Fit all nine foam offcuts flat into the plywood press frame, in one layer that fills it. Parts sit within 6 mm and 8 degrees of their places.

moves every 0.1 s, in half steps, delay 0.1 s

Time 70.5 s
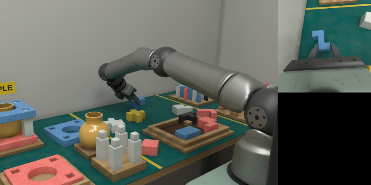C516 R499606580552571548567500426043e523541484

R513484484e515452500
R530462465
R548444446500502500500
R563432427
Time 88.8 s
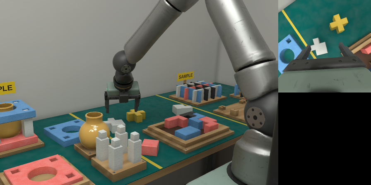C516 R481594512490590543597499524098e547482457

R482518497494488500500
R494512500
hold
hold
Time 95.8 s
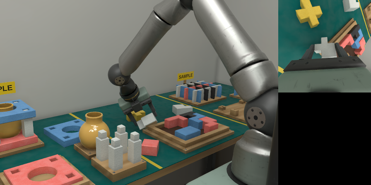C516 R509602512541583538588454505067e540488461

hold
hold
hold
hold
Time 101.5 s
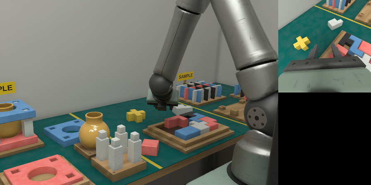C516 R520592524503561579600499497045e549476449

R406508550499438502500
R431516536499454502500
R458520522499470502500
R481516509
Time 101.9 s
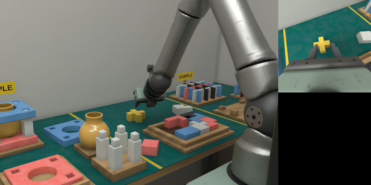C516 R503594533472562574593500536045e552481458

R495510502
R500504500500498500500
hold
R500500500
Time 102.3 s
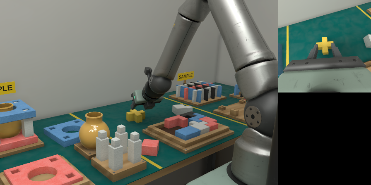C516 R502596534469562572592500540045e553482460

hold
R499502502
R499510502
R500518500
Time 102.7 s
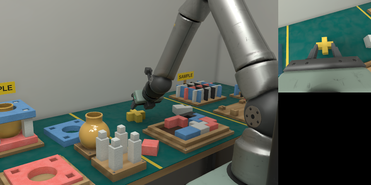C516 R501597534468561572592500540045e552483461

R498526499
R500532500
R499532502
R500524500
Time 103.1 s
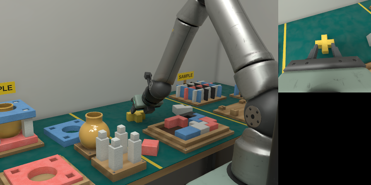C516 R501603534468562572592500540045e551487466

R500514500
R500508500
hold
hold
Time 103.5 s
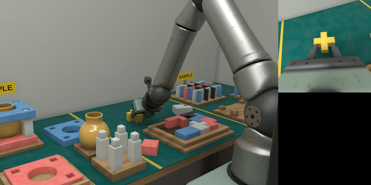C516 R501606534468561572592500540045e550488467

R501500498500500500473
hold
hold
hold
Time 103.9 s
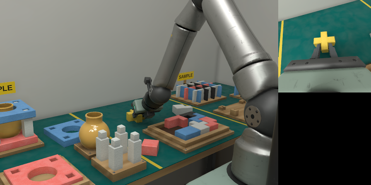C516 R501606534468561572592500540024e550488467

hold
R500500500500500500494
hold
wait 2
R505494498500504500500
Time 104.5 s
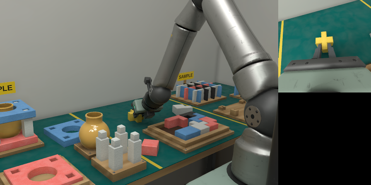C516 R501606534468561572592500540020e550488467

R512484492500512500500
R529462477500528500496
R548444468500546500508
R563434457500558500500e489450417
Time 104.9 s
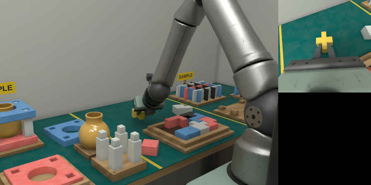C516 R507598530483561577598501521019e548482457

R571438449500566500500e496458422
R573458444500570500500e493474443
R572478441499570497500
R572492441499570497500
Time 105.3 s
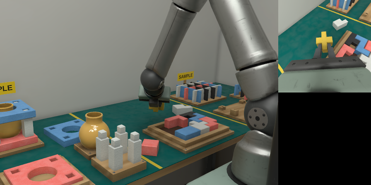C516 R523588518522561576596501471019e547475444

R571500439498570499500
R568506440498566499500
R562508446499558497500
R542514461501542498500
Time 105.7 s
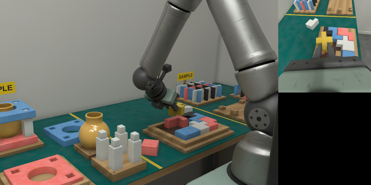C516 R537589505555562557572500430019e544476444

R524518478500526500500
R511516489498514499500
R504510495
R500504500500500500500
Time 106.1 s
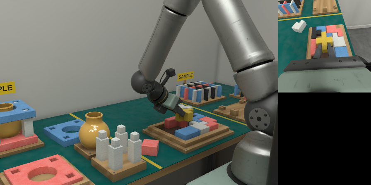C516 R540592502562562549562500422019e542478447

hold
hold
hold
R500504500
R500508500
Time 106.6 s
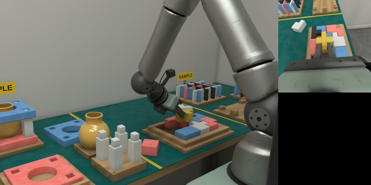C516 R540593502561562549563500422019e542478447

R500516500
R500524500
R500528500
R500530500
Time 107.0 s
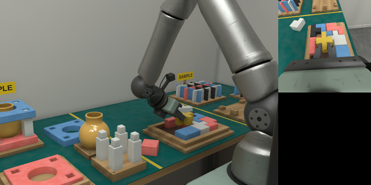C516 R540597502561562549563500422019e539481449

R500528500
R500524500
R500514500
R500508500
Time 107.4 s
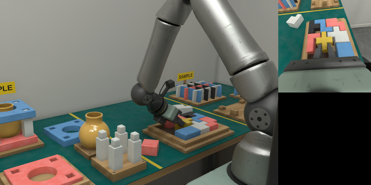C516 R540602502561562549563500422019e536484452

hold
hold
hold
R500500500501498498516
hold
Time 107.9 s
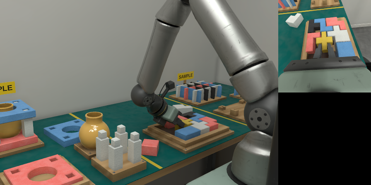C516 R540603502561561550563500422027e536484452

R500500500500500500500
hold
hold
hold
R500492500
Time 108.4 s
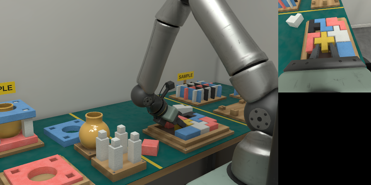C516 R540603502561561550563500422035e536484452

R499482502
R501464507500502500500
R505452519499504502500
R509458545498508504500
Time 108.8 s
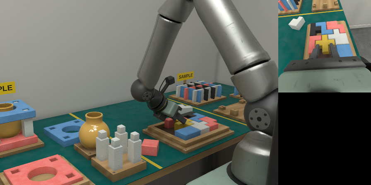C516 R541595504562562549562500422035e540480449

R513472573497514503536
R517488594497518503500
R520498604498520506500
R520502608498520506500e512538564
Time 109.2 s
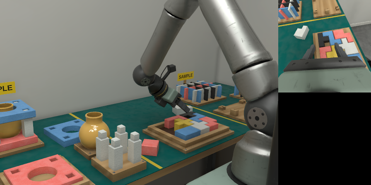C516 R544592523565565539551500414071e543484457

R520502608498520506500
R520502608498520506500
R519502605498520506500
R519506601498518506500
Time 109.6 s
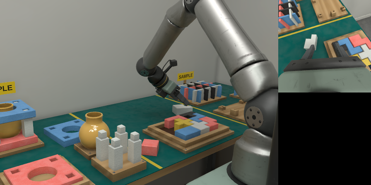C516 R549592547568569527537499407071e546495472

R516510591500516506500
R512516566500510504500
R506520537501506503500
R500516515
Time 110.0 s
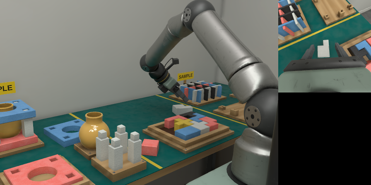C516 R552595562568571520528500404071e547506482

R500508504
R500502500
hold
hold
hold
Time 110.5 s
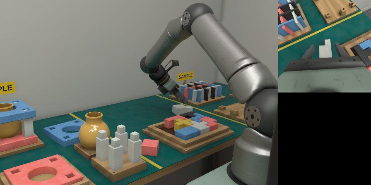C516 R552597562568571520528500404071e546507482

R500508500
R500518500
R500528500499500497500
R500534500
R498532499
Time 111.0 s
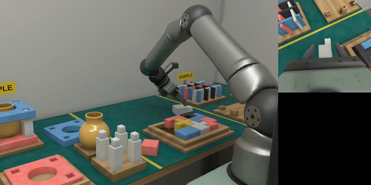C516 R552601562568570520528500404071e545510484

R500522500
R500514500
R500508500
hold
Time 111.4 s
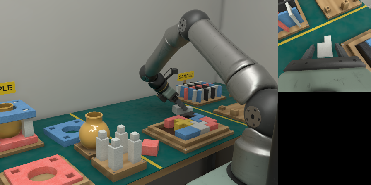C516 R552606562568570520528499404071e545512485

hold
R500500500500500500467
hold
hold
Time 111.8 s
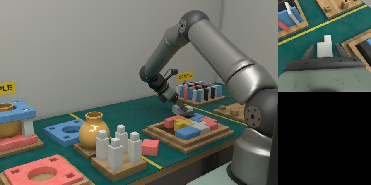C516 R552606562568570520528500404050e544512485

hold
hold
R500500500
hold
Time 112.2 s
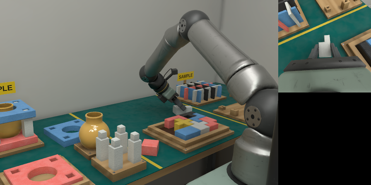C516 R552606562568570520528500404040e544512485

hold
R499494493500498500500
R492484482500496500500
R482462456500492500500
R472444432500488500500
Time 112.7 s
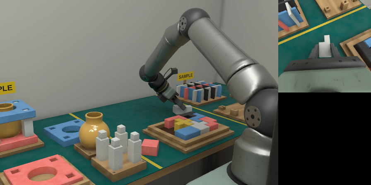C516 R550603559568570521530500405040e544506481

R465434412500484500500e510410430
R461440401499480502500
R461458397500480500500
R457478395500480500500
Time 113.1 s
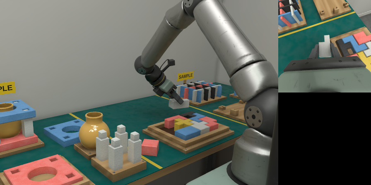C516 R543590540564571531543500410040e545488464

R458492398498480499500
R461498397498482499500
R460504403500482500500
R464508414500484500500
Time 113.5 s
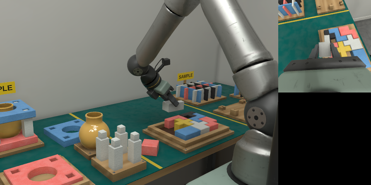C516 R533589517559570540556500417040e544480451

R474514437497488501500
R485520463497494501500
R494516484500498500500
R497510497
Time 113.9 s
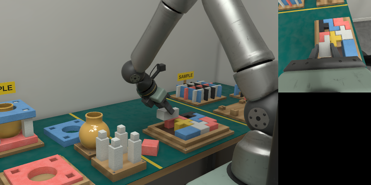C516 R529592505555571544563500422040e542479448

hold
hold
hold
R500504500
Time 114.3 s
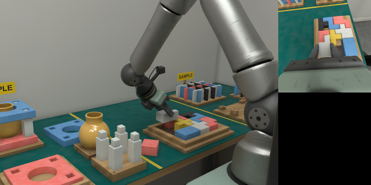C516 R528592505555571544563500422040e542479448

R500508500498500499500
R498516499
R500522500
R500528500
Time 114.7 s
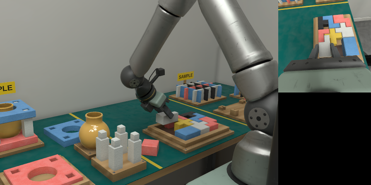C516 R528596505555571544563499422040e540481450

R500530500
R500528500
R500522500
R500514500
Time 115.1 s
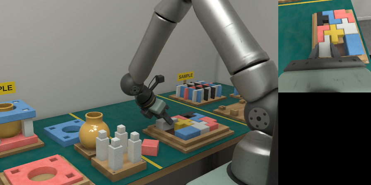C516 R528602505555571544563499422040e537484453

R500508500
hold
hold
hold
R500500500500500500522
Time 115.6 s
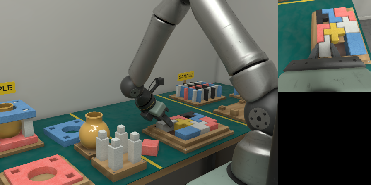C516 R528603505555571544563499422040e536484453

hold
hold
hold
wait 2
R500492500
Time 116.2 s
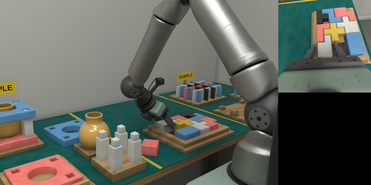C516 R528603505555571544563499422062e536484453

R499480497
R498462490498504504500
R495452481494512508500
R490462457487526521500
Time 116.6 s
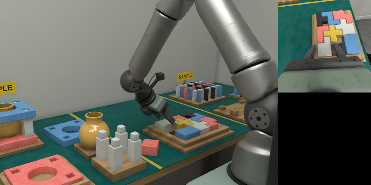C516 R528595503555573540559500420062e541480449

R483482432481540531510
R477496419480548537500
R473504415482552542500
R470506412487554547500
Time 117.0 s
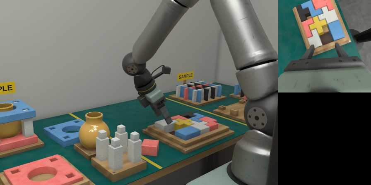C516 R523593486541590513529500404072e550474444

R469504413491554548500
R469506418495552548500
R472510426499548543500
R479516446500536532500
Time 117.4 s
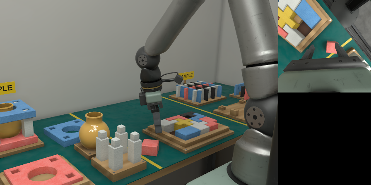C516 R516595469510600500491501400072e559468434

R487520469500522520500
R493518486501510509500
R498512495
R501506498499500502500
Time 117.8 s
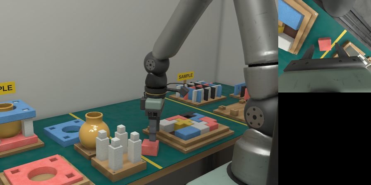C516 R514598464500600500481500402072e559467433

hold
hold
hold
R499508502
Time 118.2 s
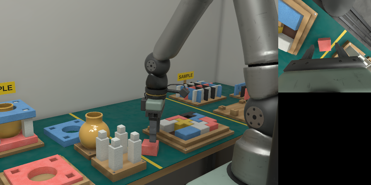C516 R514598464500600500481500402072e559467433

R499518502
R500528500
R503532499
R500530500
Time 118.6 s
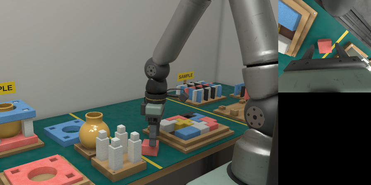C516 R515604464500600500481500402072e556469437

R500524500
R500516500
R500508500
hold
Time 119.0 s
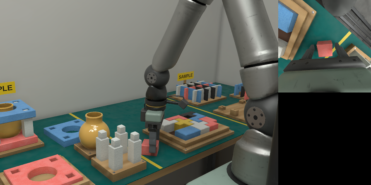C516 R514608464500600500481500402072e554471440

hold
R500500500501502498467
hold
R500500500500500500500
